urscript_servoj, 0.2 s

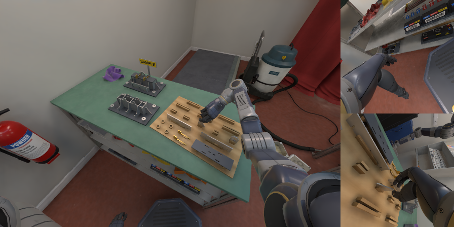R joints 27 57 -28 38 71 -115 -152, 545 -223 949, 27 47 -84, -81 59 7, 15, tips 14 32 125, 24 62 125, 6 62 126, -10 40 66, -22 39 60. L joints -26 -31 8 37 17 30 4, 92 271 523, 0 0 -100, -100 0 0, 96, tips 15 12 123, 21 -106 124, 4 -106 125, -13 -107 122, -28 -104 102. Torso joints 651. Base. Head -4 49. Camera 110 -5 1509, 65 -4 -76, -6 -100 0
servoj([0.4768, 1.0019, -0.4890, 0.6681, 1.2322, -2.0070, -2.6596]) # right
rq_move(215) # right
set_thumb([0.014, 0.032, 0.125]) # right
set_index([0.024, 0.062, 0.125]) # right
set_middle([0.006, 0.062, 0.126]) # right
set_ring([-0.010, 0.040, 0.066]) # right
set_little([-0.022, 0.039, 0.060]) # right
servoj([-0.4553, -0.5470, 0.1334, 0.6423, 0.2906, 0.5311, 0.0656]) # left
rq_move(0) # left
set_thumb([0.015, 0.012, 0.123]) # left
set_index([0.021, -0.106, 0.124]) # left
set_middle([0.004, -0.106, 0.125]) # left
set_ring([-0.013, -0.107, 0.122]) # left
set_little([-0.028, -0.104, 0.102]) # left
set_torso([0.651])
set_base([0.000, 0.000, 0.0000])
set_head([-0.0632, 0.8571])

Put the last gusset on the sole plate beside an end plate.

servoj([0.4717, 0.9956, -0.4931, 0.6461, 1.2238, -1.9896, -2.6824]) # right
rq_move(214) # right
set_index([0.024, 0.062, 0.126]) # right
set_little([-0.021, 0.039, 0.060]) # right
set_base([0.000, 0.000, 0.0001])
